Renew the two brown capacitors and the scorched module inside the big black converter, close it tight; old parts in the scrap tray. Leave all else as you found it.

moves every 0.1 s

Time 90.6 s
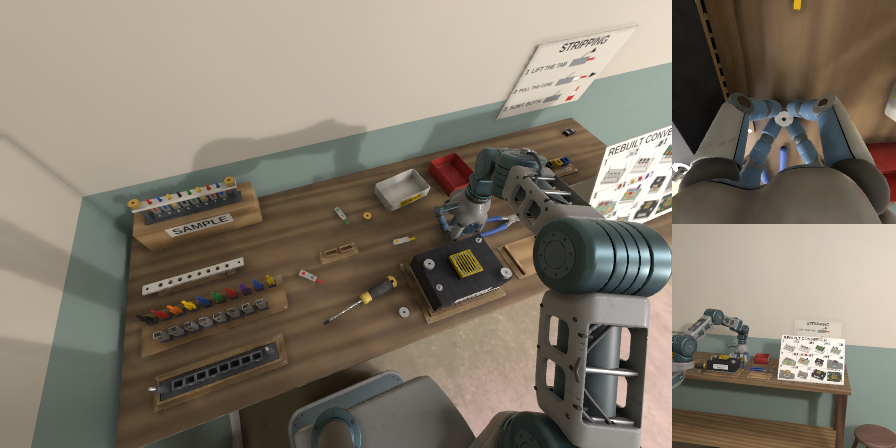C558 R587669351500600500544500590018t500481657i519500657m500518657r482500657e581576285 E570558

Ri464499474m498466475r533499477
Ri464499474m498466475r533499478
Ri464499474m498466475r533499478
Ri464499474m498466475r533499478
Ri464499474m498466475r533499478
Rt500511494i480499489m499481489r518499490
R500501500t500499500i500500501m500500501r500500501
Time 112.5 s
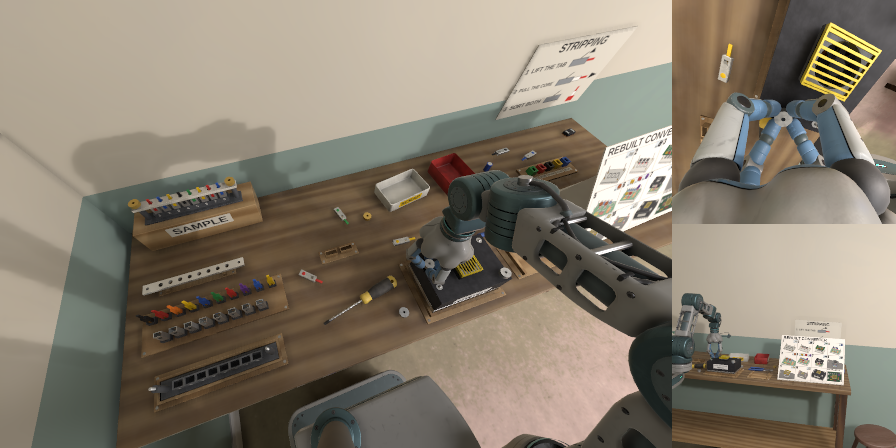C558 R557647314500600500492500400018t500481657i518500657m500518656r481500657e573552251 E570558

R500500501500510500500t500498500i502500500m500502500r498500500
R500500500500535500500t500496500i504500500m500504500r496500500
R500500500500555500500t500493500i507500500m500506500r494500500
R500500500500561500500t500493500i508500500m500507500r493500500
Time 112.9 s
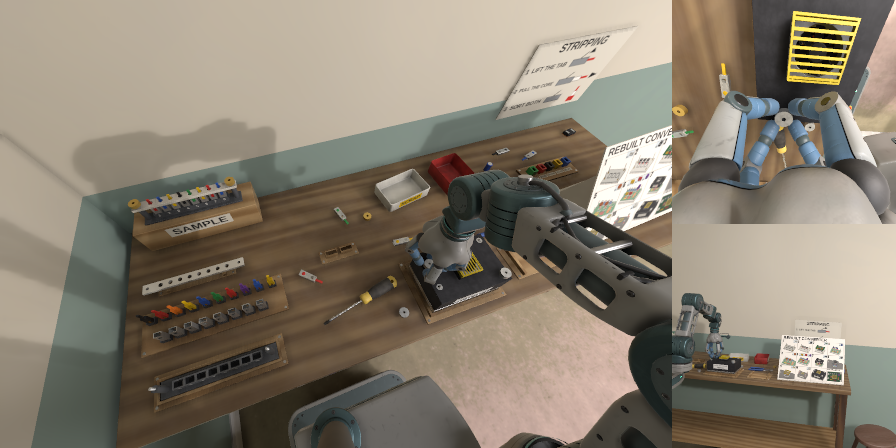C558 R557647314500600500452500412027t500477657i522500657m500523657r476500657e573552251 E570558

R501500500500562500500t500496500i505500500m500505500
R500500500500561500500r498500500
R500500500500561500500
R500500500500562500500
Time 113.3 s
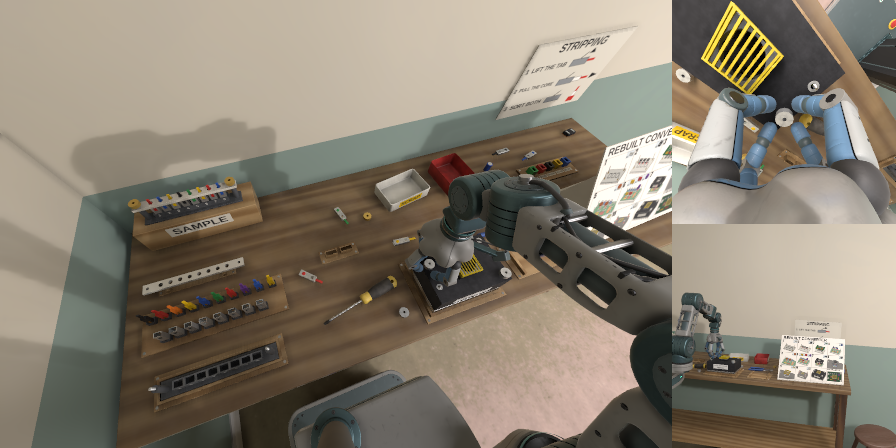C558 R557647314500600500402500481036t500473657i527500657m500527657r472500657e573552251 E570558

R500500500500562500500
R500500500500561500500
R500500500500561500500
R500499499500561501500
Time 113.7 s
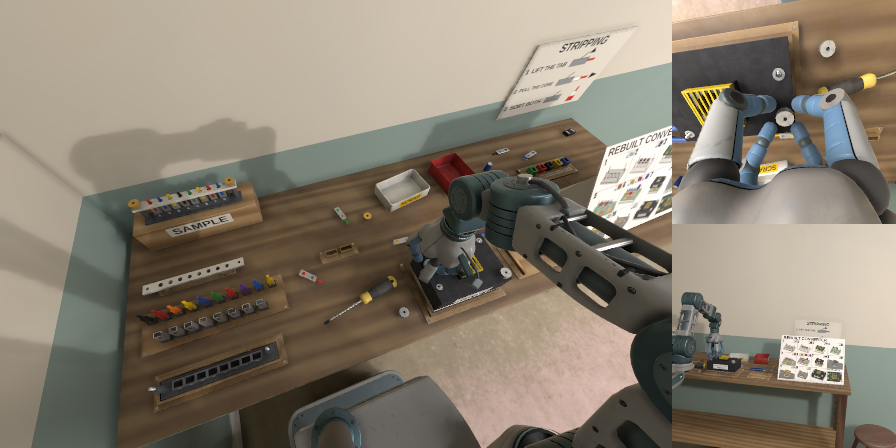C558 R557647314500600500423500564036t500473657i527500657m500528657r472500657e573551251 E570558

R500499499500561501500e501501500
R501500500499561500500
R500500500499562500500
R499500500500562500500
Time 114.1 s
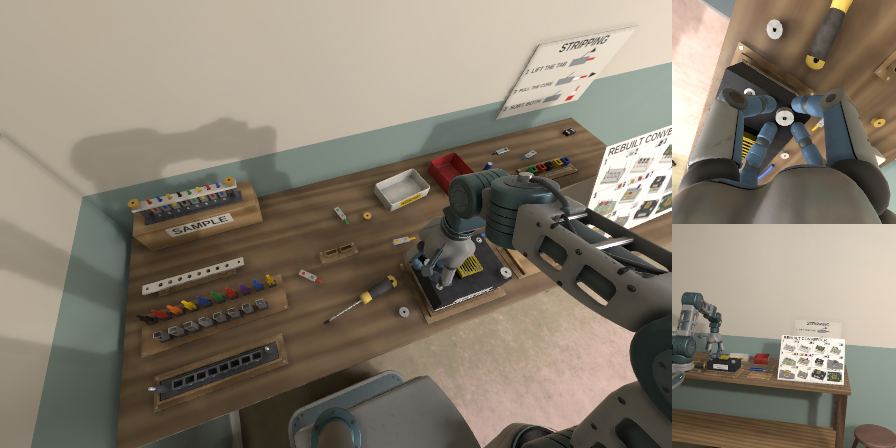C558 R557647314500600500501500600036t500473657i527500657m500528657r472500657e573551251 E570558

R500500500501561500500t500500501m500500501
R501500500500561500500
R500500500500561500500
R500500500500561500500
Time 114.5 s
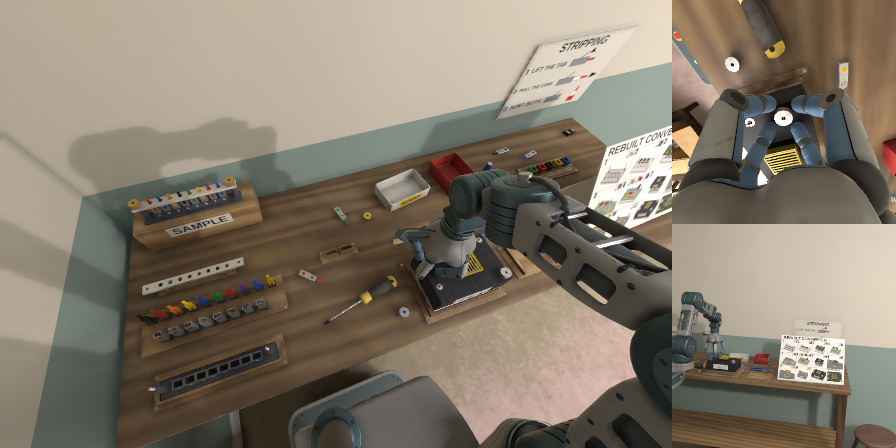C558 R557647314500600500570500571037t500473658i527500657m500528658r472500657e572550252 E570558

R500500499500561500500
R500500500500562500500e502502499
R500500500501562500500
R501500499501561500500
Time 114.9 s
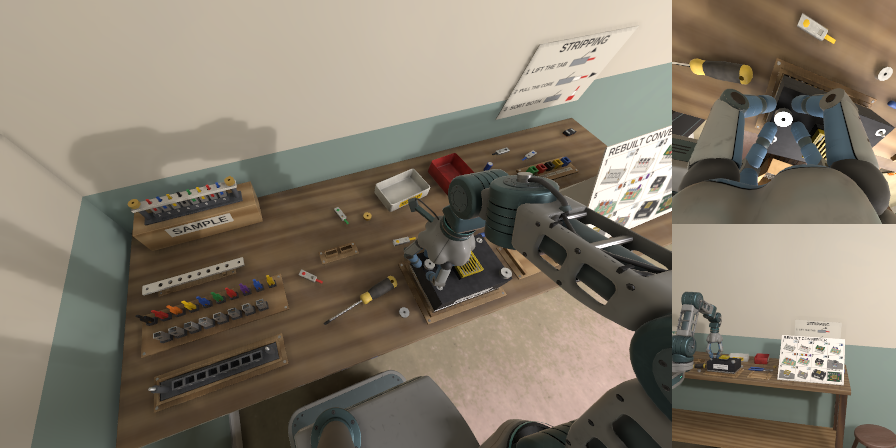C558 R557647314500600500598500479036t500473658i527500657m500528658r472500657e572550251 E570558

R500500500500561500500
R499500500500561500500
R500500500500548500500
R500500500500525500500
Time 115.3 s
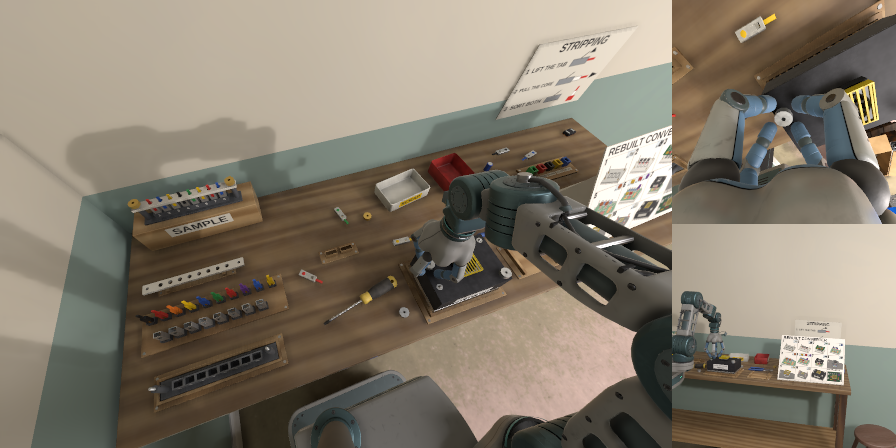C558 R557647314500600500558500418036t500473658i527500657m500528658r472500657e572550251 E570558

R500500500
hold
hold
R500500500500502500500t500506500i496500500m500494500r505500500
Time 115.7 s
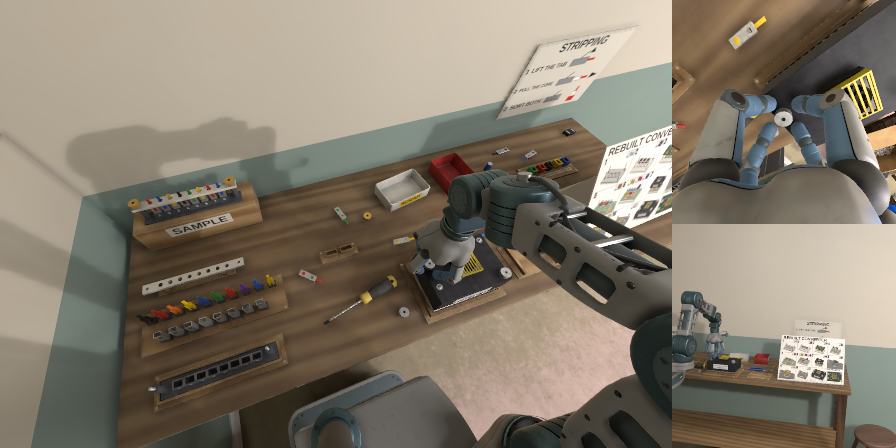C558 R557647314500600500546500411036t500473658i527500657m500528658r472500657e572550252 E570558

R500500500500504500500
Rt500506500i496500501m500494500r505500500
Rt500506500i496500501m500494500r505500500
Rt500506500i495500500m500494500r505500500
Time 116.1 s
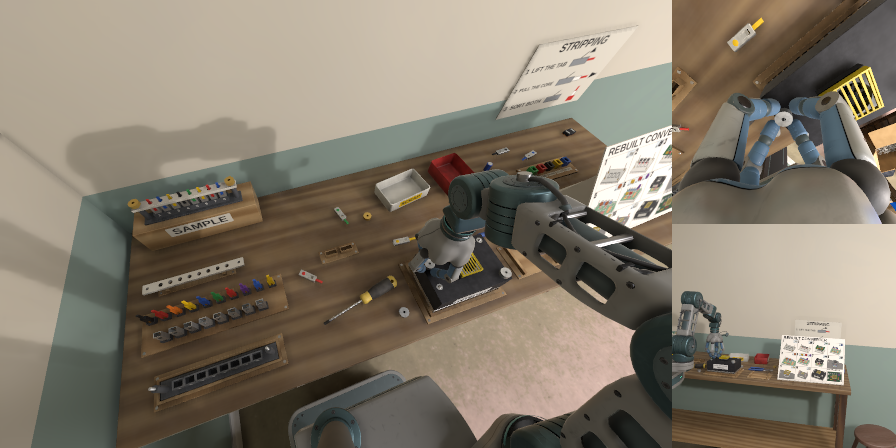C558 R557647314500600500543500410022t500480658i522500658m500521658r478500658e572549252 E570558

R500500500500496500500t500501500i494500500m500499500r505500500
R500500499500475500500t500500499i494500500m500499499r501500500
R501501499500453500500t500507497i494500497m500491496r507500497
R500501500500441500500t500517492i481500489m500477488r521500489
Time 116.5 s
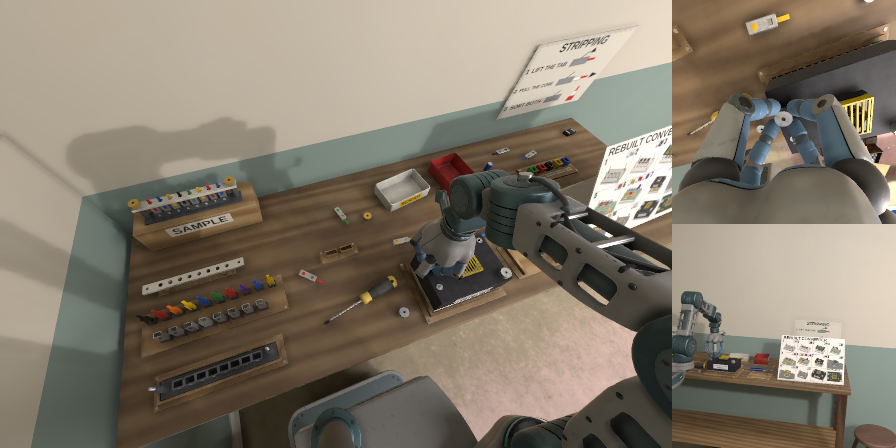C558 R557647314500600500578500437021t500481658i519500658m500520658r479500658e572550251 E570558

R500500500500439500500t500525486i469500479m500466479r533500479
R501500499500439500500t500527484i465500476m500462475r536500475
R501500499500438500500m500463475
R501500499500438500500t500526485i466500477r535500476
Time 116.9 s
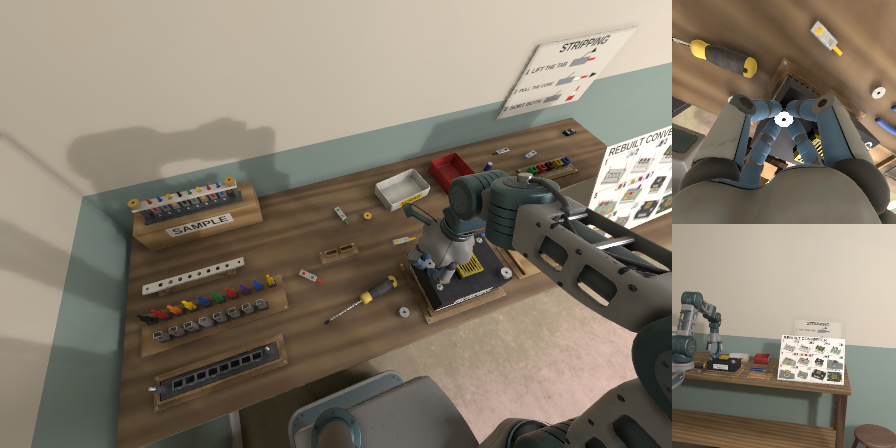C558 R557647314500600500598500521018t500482658i518500657m500519658r481500657e572550251 E570558

R501500500500439500500
R501500500500439500500
R501500500500439500500
R501500500500438500500
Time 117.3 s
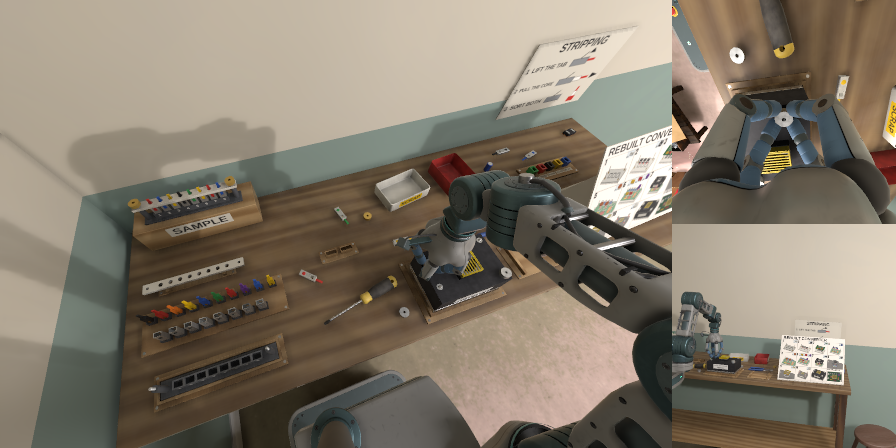C558 R557647314500600500546500589018t500482658i518500657m500519658r481500657e573550251 E570558

R501500500500438500500
R501500500500439500500
R501500500500439500500
R501500500500439499500
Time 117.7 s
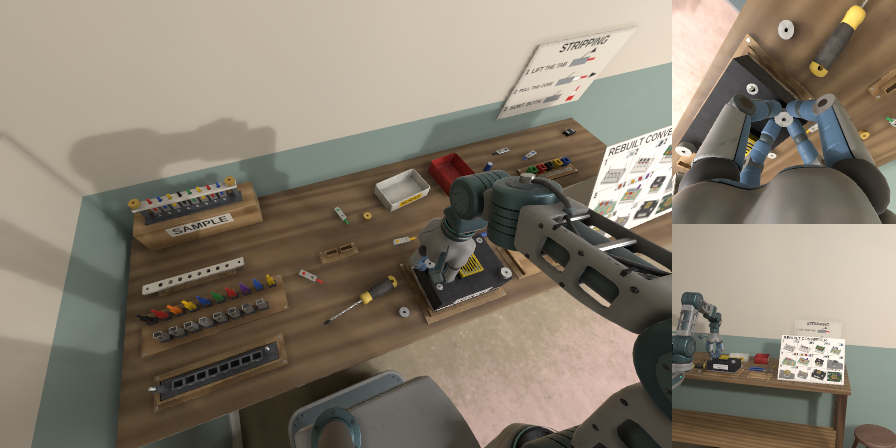C558 R557647314499600500471500596018t500482658i518500657m500519658r481500657e573551251 E570558

R501500500500438499500
R501500501500438500500
R501500501500439500500
R501500501500439500500
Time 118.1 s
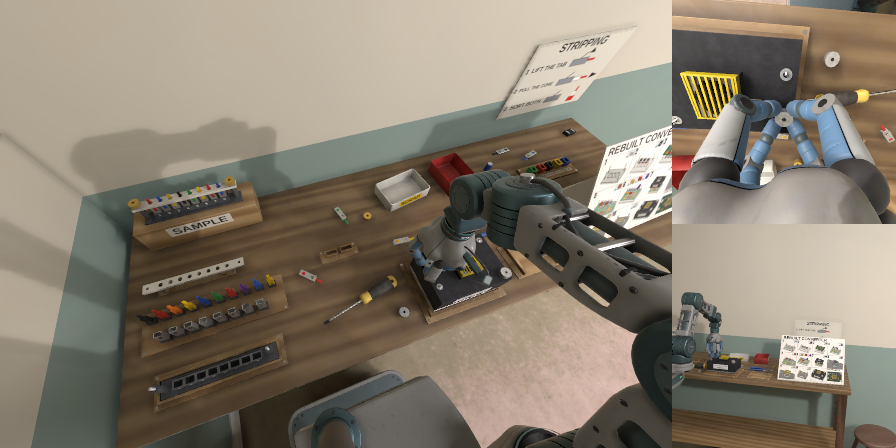C558 R557647314500600500404500528018t500482658i518500657m500519658r481500657e573551251 E570558

R500500500500439500500
R500500500500438500500
R500500500501438500500
R500500500501438500500
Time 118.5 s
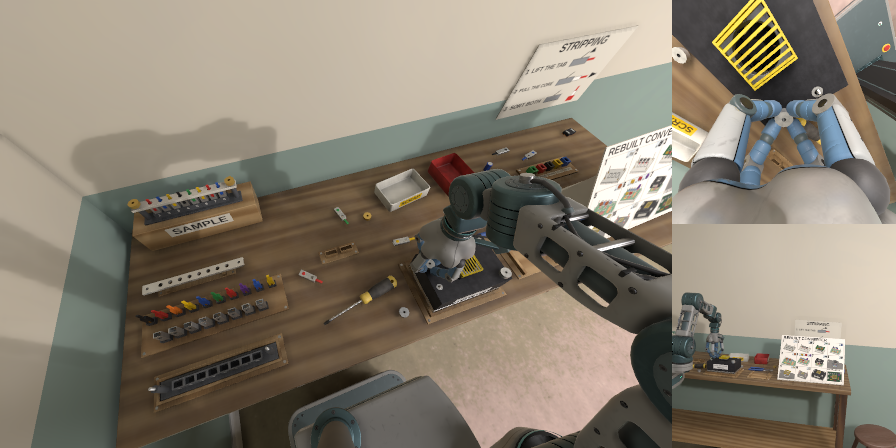C558 R557647314500600500412500453018t500482658i518500657m500519658r481500657e573551251 E570558

R500500500500439500500
R500500500500439500500
R500500500500442500500
R500500500501462500500
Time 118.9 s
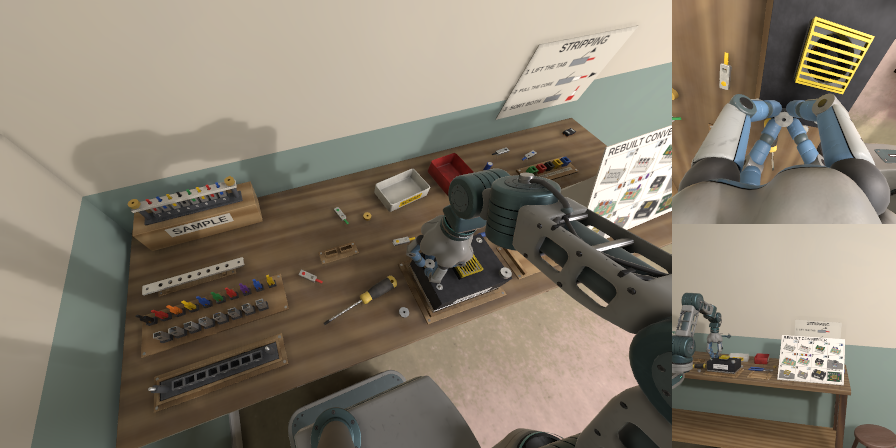C558 R557647314500600500486500401018t500482658i518500657m500519658r481500657e573552251 E570558

hold
hold
hold
R500500500500498500500t500513494i481500490m500480490r519500490
R500500500500500500500t500499500i499500500m500499500r499500500
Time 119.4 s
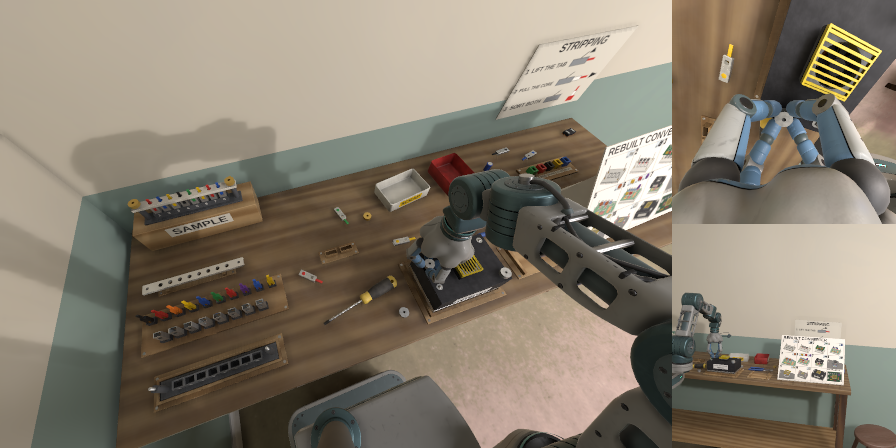C558 R557647314500600500491500400018t500482658i518500657m500519658r481500657e573552251 E570558

R500500500500520500500t500498500i502500500m500502500r498500500e501502499
R500500500500543500500t500496500i504500500m500504500r496500500
R500500500500554500500t500492499i508500499m500508499r492500499
R500500500500556500500t500491499i509500499r491500499
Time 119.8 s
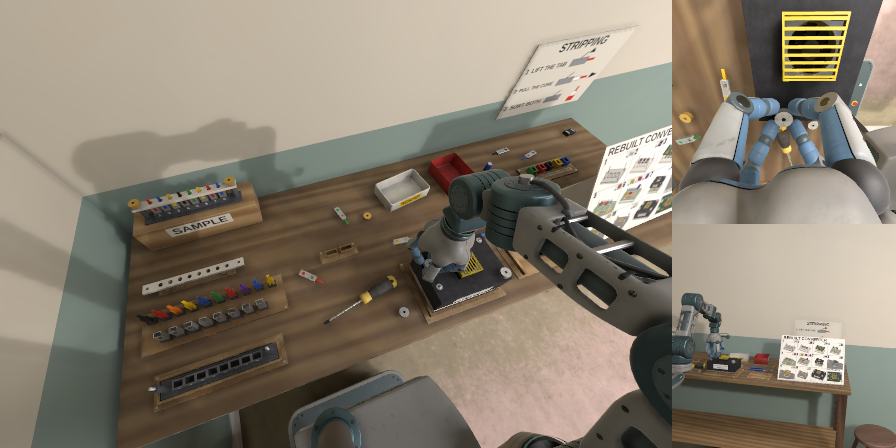C558 R557647314500600500446500416028t500477658i522500657m500523658r476500657e573552251 E570558

R500500500500557500500t500495500i505500500r496500500
R500500499500557500500m500501499
R500500500500557500500
R500500500500557500500t500501500
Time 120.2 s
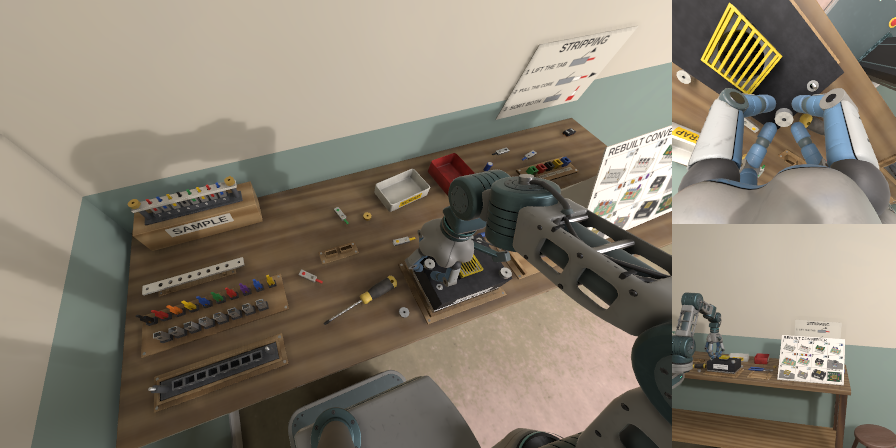C558 R557647314500600500402500482037t500472658i528500657m500527657r472500657e573551251 E570558

R500500500500557500500
R500500500500557500500m500500501
R501500500500556501500
R500500500500556501500
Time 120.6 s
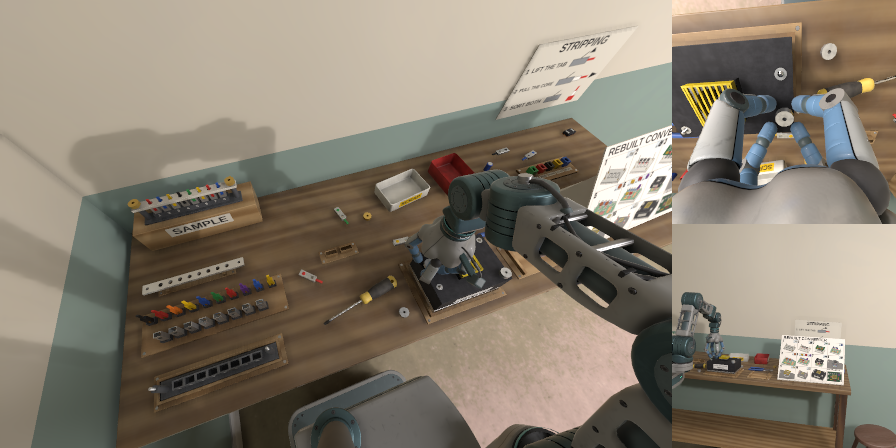C558 R557647314500600500414500551036t500473658i527500657m500527657r472500657e573551251 E570558

R500500500499557500500e501502500
R500500500499557500500
R501500499500557500500
R500500500501556500500
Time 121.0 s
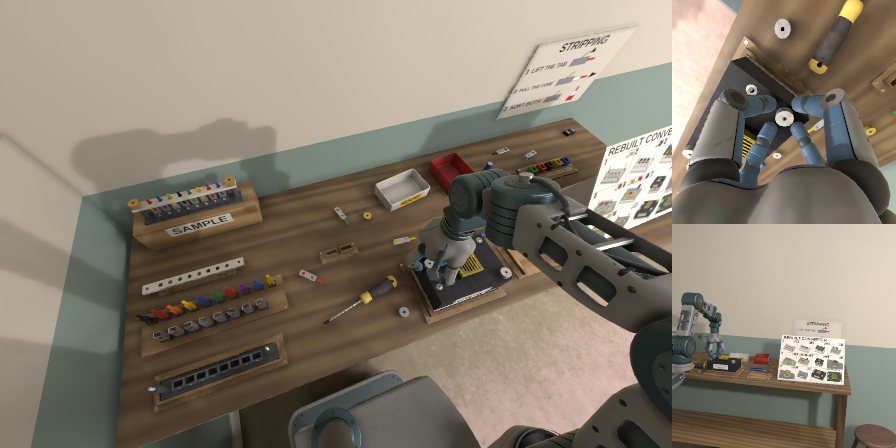C558 R557647314500600500488500599036t500473658i527500657m500527658r472500657e573551251 E570558

R500500500500556500500
R500499500500557500500
R500500500500557500500
R500500499500553500500
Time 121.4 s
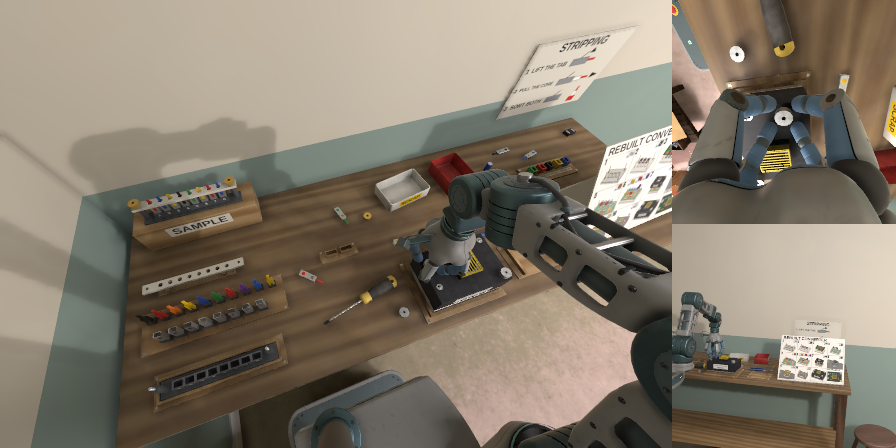C558 R557647314500600500564500577036t500473658i527500657m500527658r472500657e572550251 E570558

R500500500500534501500
hold
R500500500500502500500
hold
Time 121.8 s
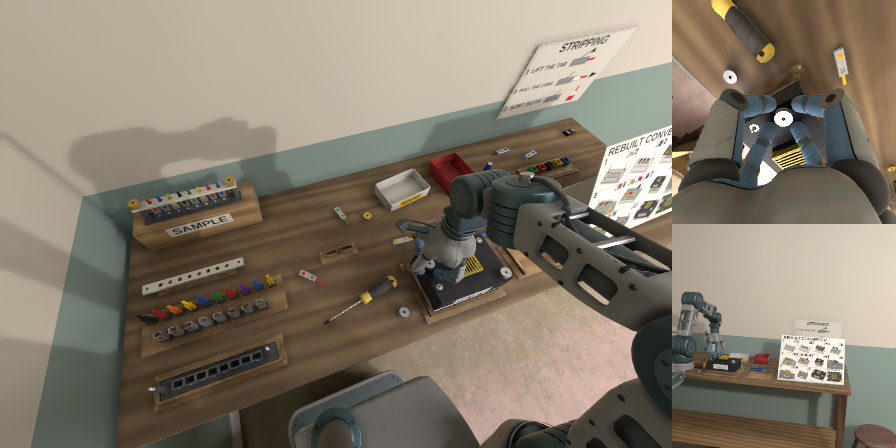C558 R557647314500600500584500554036t500473658i527500657m500527658r472500657e572550251 E570558

hold
R500499499500502500500t500505500i495500500m500494500r505500500
R500499499500503500500
Rt500505500i495500500m500494500r505500500
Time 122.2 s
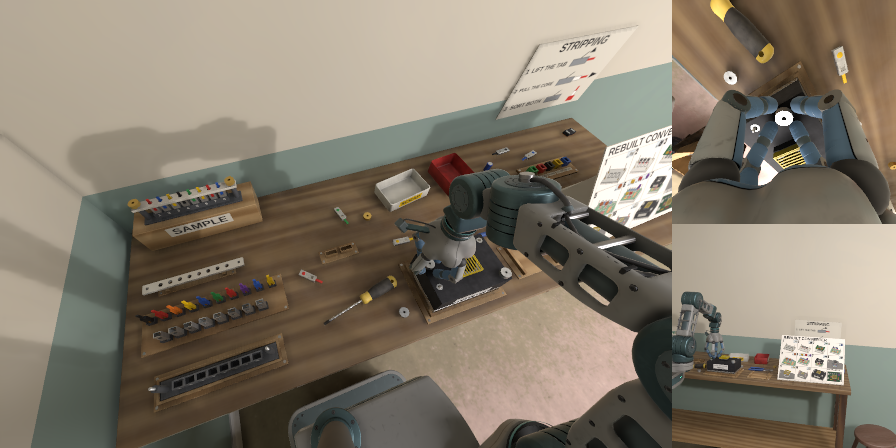C558 R557647314500600500585500552031t500475658i525500657m500525658r474500657e572550251 E570558

R500500500500501500500t500506500i495500500m500494500r505500500
Rt500505500i495500500m500494500r505500500
R500500500500496500500t500501500i495500500m500499500r505500500
R500500500500475500500t500502499i499500500m500497499r501500500
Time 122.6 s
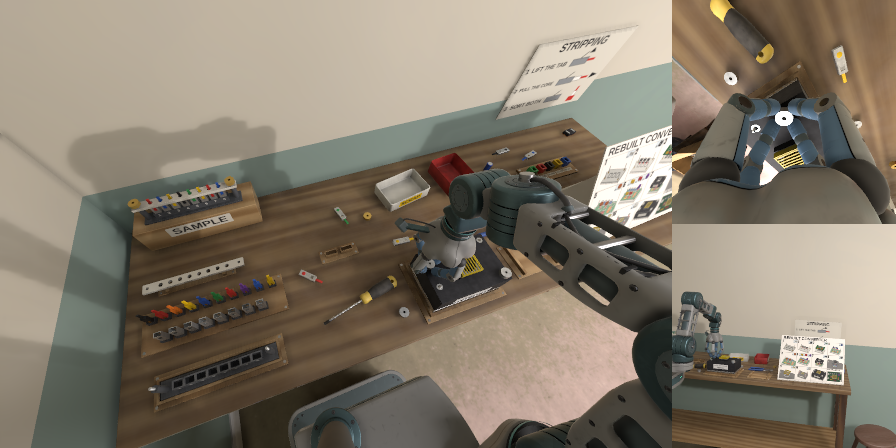C558 R557647314500600500585500553022t500479658i521500658m500520659r479500658e572550251 E570558

R500501500500453500500t500511495i486500493m500483492r514500493
R500501500500441500500t500520490i473500484m500470483r526500484
R500500500500439500500t500525485i465500476m500462474r535500476
R500499500500438500500
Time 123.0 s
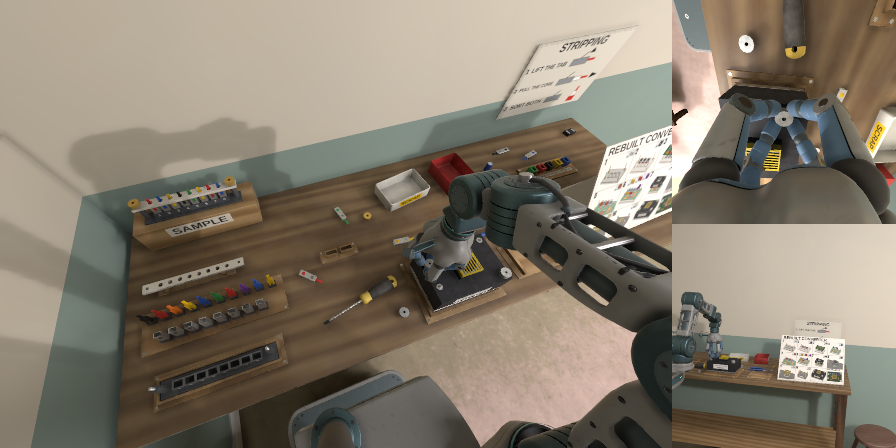C558 R557647314500600500525500597018t500482657i519500657m500518658r482500657e573550251 E570558

R500499500500438500500r533500477
R500499500500438500500
R500499500500438500500
R500499500500438500500
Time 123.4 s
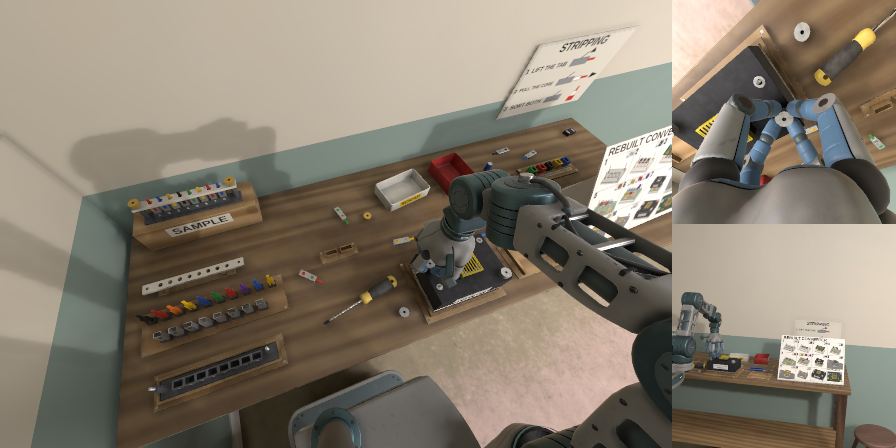C558 R557647314500600500450500587018t500482657i519500657m500518658r482500657e573551251 E570558

R500499500500438500500
R500499500500438500500
R500499500500438500500
R500499500500438500500
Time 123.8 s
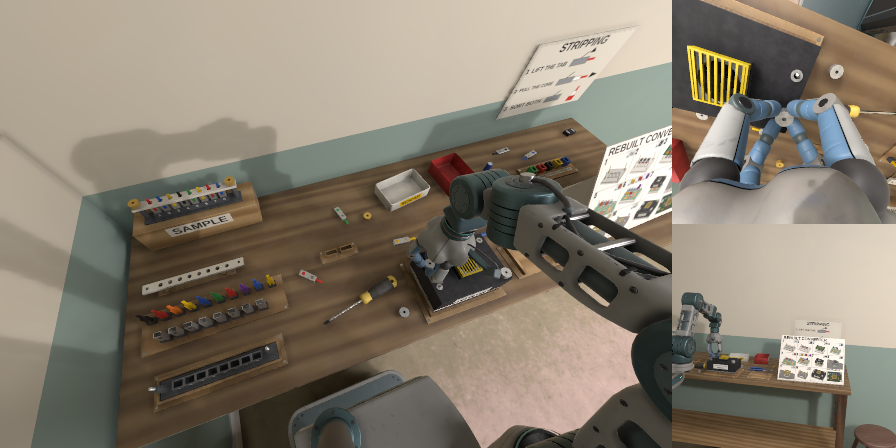C558 R557647314499600500400499505018t500482657i519500657m500518658r482500657e573551251 E570558

R500499500500439499500
R500499500501439499500
R500500499501438500500
R501500499500438500500
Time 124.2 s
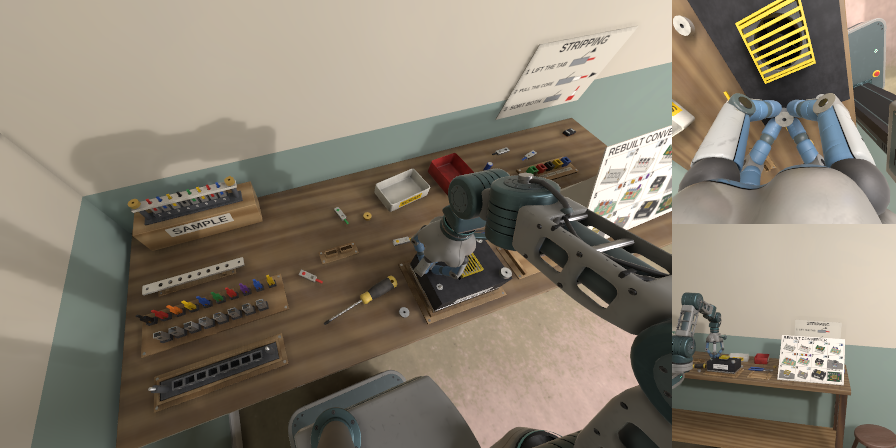C558 R557647314500600500433500426018t500482657i519500657m500518658r482500657e573551251 E570558

R501500500500442500500
R500499500500463500500
R500498500
R500497500500498500500
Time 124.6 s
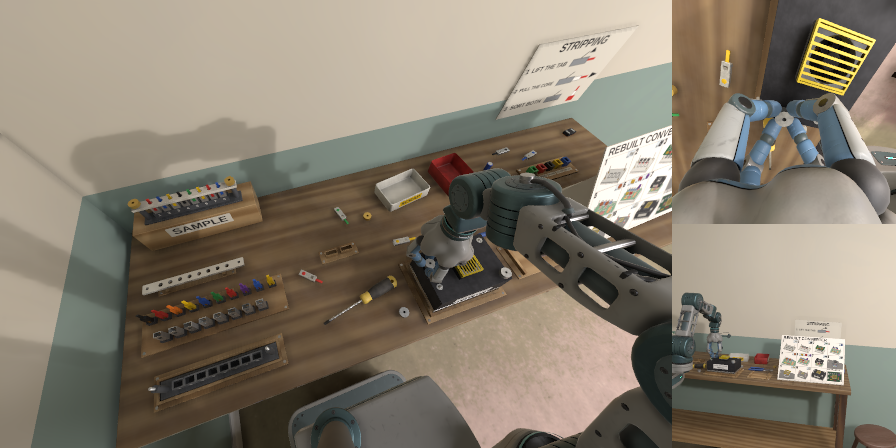C558 R557647314500600500482500402018t500482657i518500657m500518658r482500657e573551251 E570558

R500496500
R500496500
hold
R500499500
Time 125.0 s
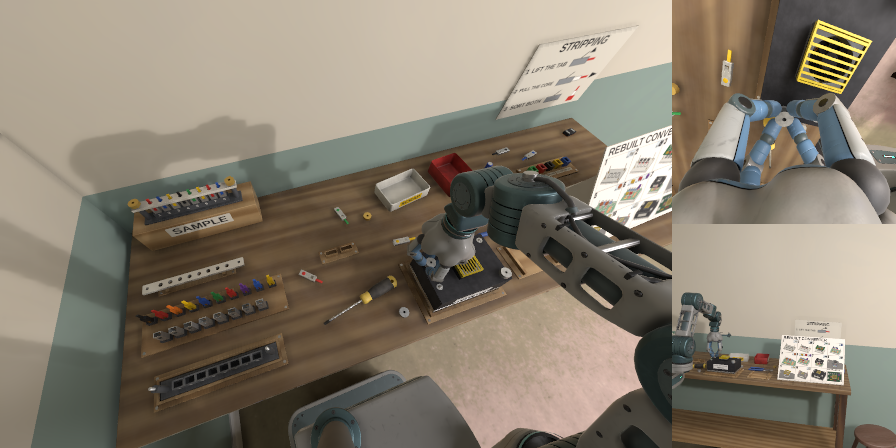C558 R557645314500600500482500402018t500482657i518500657m500518658r482500657e573551250 E570558

hold
R500499499
Rt500523487m500463473
hold
hold
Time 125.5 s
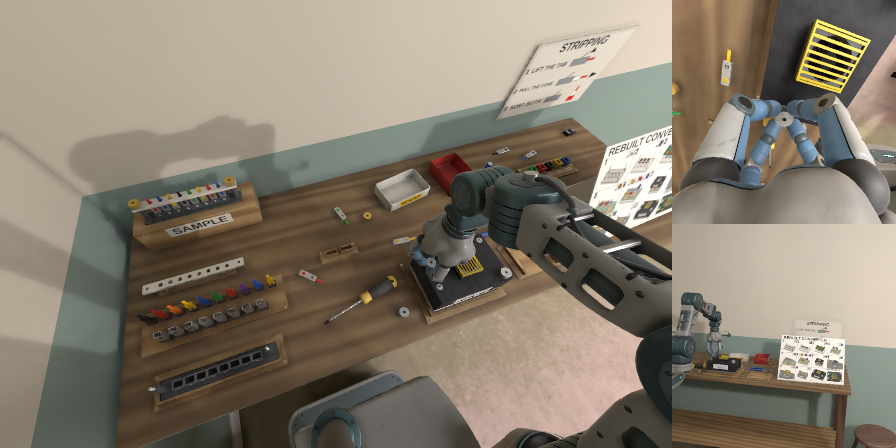C558 R557645314500600500482500402018t500482657i518500657m500518658r482500657e573551250 E570558

R500497500
R499493501500502500500
R496486502500510500500
R492482504500520500500
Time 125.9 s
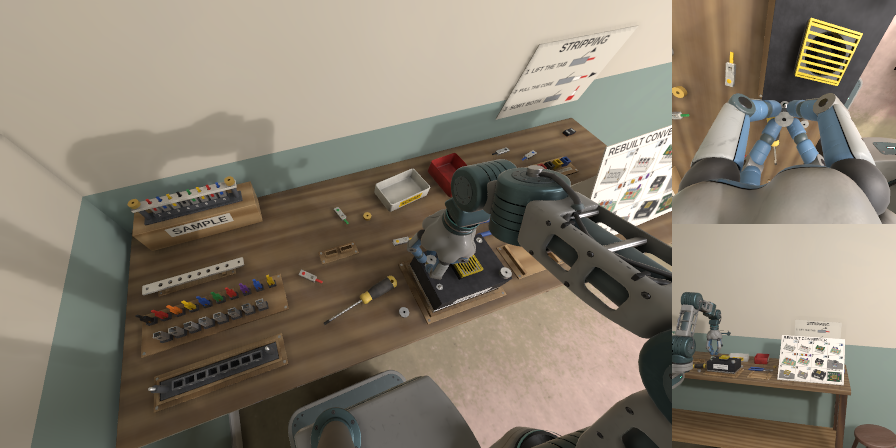C558 R556641315500600500473500404018t500482657i518500657m500518658r482500657e573551250 E570558

R487480507500533500500e497503502
R482482510500544500500e493503508
R479487510500552500500
R476493512500555500500
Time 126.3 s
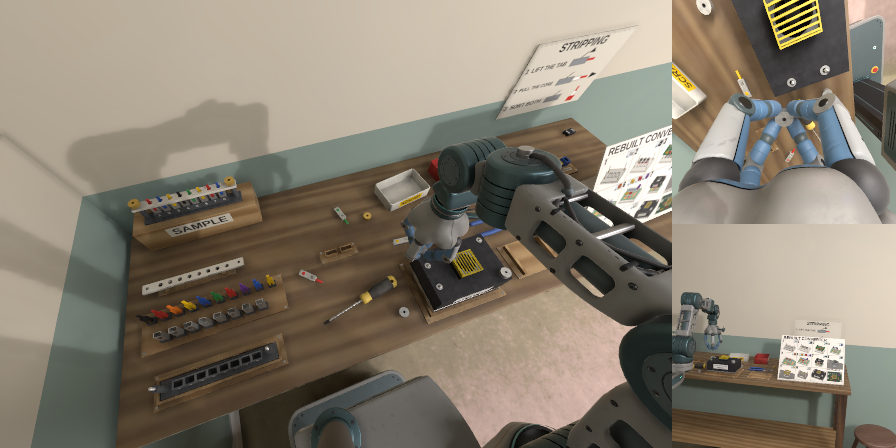C558 R548635319500600500420500440018t500482657i518500657m500518658r482500657e571551251 E570558

R478503512499556500500
R480514511500555500500
R480529510500555500500
R482540509500555500500
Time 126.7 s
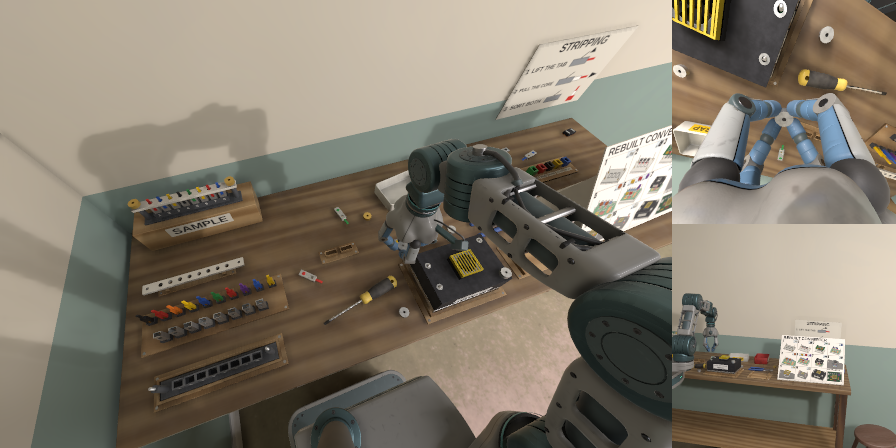C558 R540643323500600500401500515018t500482657i518500657m500518658r482500657e565553259 E570558

R485548508500550500500
R487549506501542500500
R491545504501529500500
R495538502501517501500
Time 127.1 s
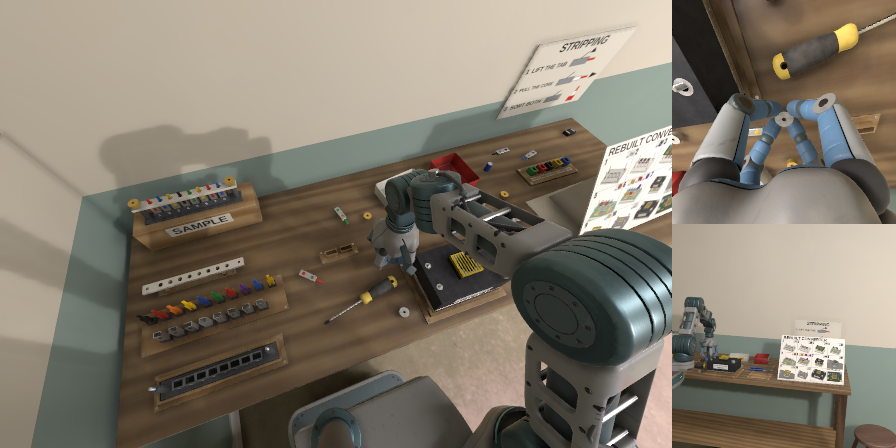C558 R535662326501600499422501563018t500482657i518500657m500518658r482500657e559559268 E570558

R499528501500508501500
R501519500
R500511499
R500505499
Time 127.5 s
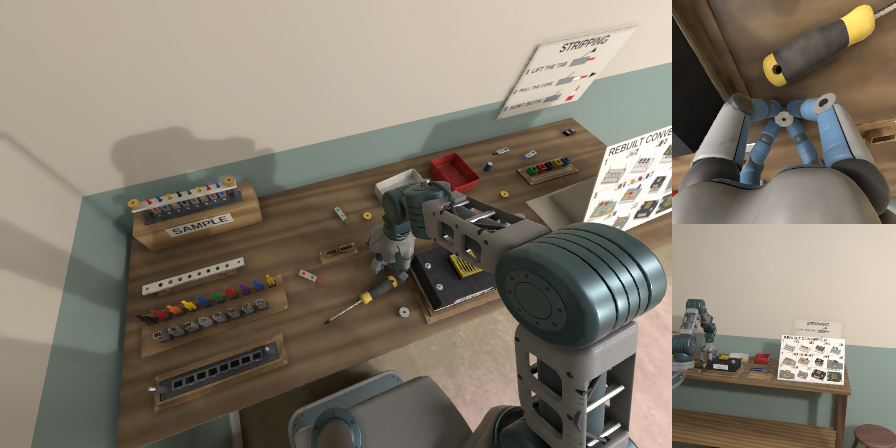C558 R535669326500600500425500566017t500482657i518500657m500518658r482500657e558562272 E570558

hold
hold
Rt500512494i482500490m500480489r518500491
R500501499t500501500i499500500m500500501r500500501
R500497499t500498500i502500500m500502500r498500500
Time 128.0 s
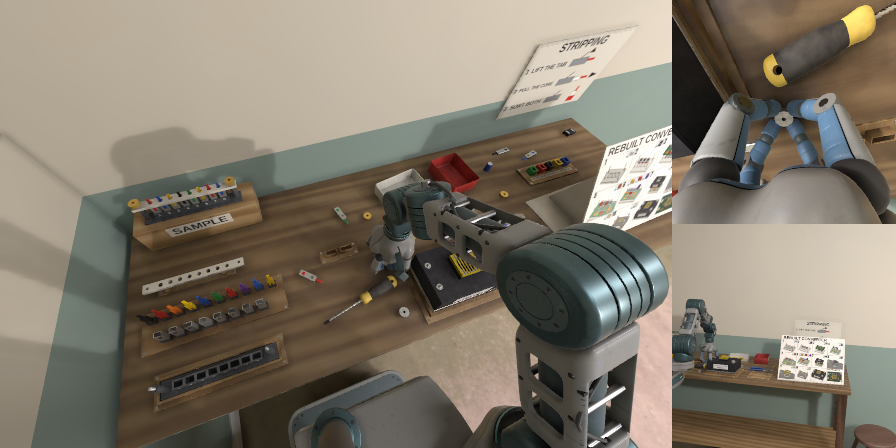C558 R535669326500600500425500566019t500481657i519500657m500518658r481500657e558562272 E570558

R500491499t500496500i504500500m500504500r496500500
R499478500500502500500t500493499i507500499m500508499r493500499
R500466500500505500500t500493500i508500500m500509499r492500500
R502455500500510500500i505500500m500506499r495500500
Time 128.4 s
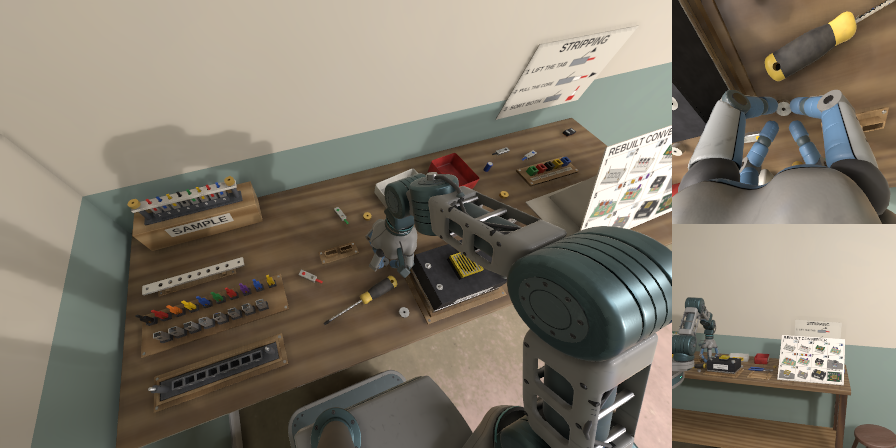C558 R534661326499600500427500569033t500474657i526500657m500526658r475500657e559559269 E570558

R504451500500516500500t500498500m500502499
R510456499500526500500m500499500
R518466498499536499500e512493486
R528480498499546500500
